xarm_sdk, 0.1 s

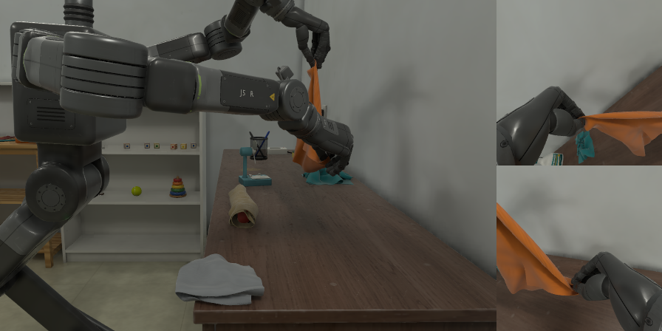R 571 -163 967, 6 67 -74, 100 0 9, 0, tips 14 44 124, 23 51 126, 4 50 126, -13 48 122, -28 50 109. L 569 -12 1174, 20 26 -94, -98 0 -21, 0, tips 13 -42 124, 18 -52 126, 3 -48 125, -13 -47 122, -27 -49 110. Base. Camera 374 -993 1108, 4 98 -18, 100 -3 1
right.set_servo_cartesian([570.9, -162.6, 966.9, 173.2, -42.1, 94.6])
right.set_gripper_position(0)
right.move_thumb(14.3, 44.3, 123.7)
right.move_index(22.7, 51.1, 125.9)
right.move_middle(3.9, 49.8, 126.2)
right.move_ring(-12.7, 47.9, 121.7)
right.move_little(-28.1, 49.6, 109.4)
left.set_servo_cartesian([569.4, -12.1, 1173.8, -167.4, 14.9, -86.9])
left.set_gripper_position(0)
left.move_thumb(12.9, -41.8, 124.0)
left.move_index(17.6, -52.1, 125.9)
left.move_middle(3.3, -48.0, 124.5)
left.move_ring(-12.5, -46.6, 121.8)
left.move_little(-27.1, -49.2, 109.6)
base.move(0.0, 0.0, 0.0)

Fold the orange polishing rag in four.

right.set_servo_cartesian([568.4, -166.8, 969.1, 173.4, -42.4, 94.7])
right.set_gripper_position(190)
right.move_thumb(15.0, 24.8, 124.1)
right.move_index(22.0, 69.3, 126.0)
right.move_middle(4.0, 66.1, 125.6)
right.move_ring(-13.8, 70.5, 122.6)
right.move_little(-28.7, 71.1, 110.0)
left.set_servo_cartesian([569.3, -11.8, 1174.7, -167.4, 14.8, -86.9])
left.move_thumb(17.5, -62.0, 115.3)
left.move_index(19.3, -36.7, 120.0)
left.move_middle(4.3, -44.3, 122.6)
left.move_ring(-12.6, -46.6, 121.8)
left.move_little(-27.5, -49.6, 109.5)
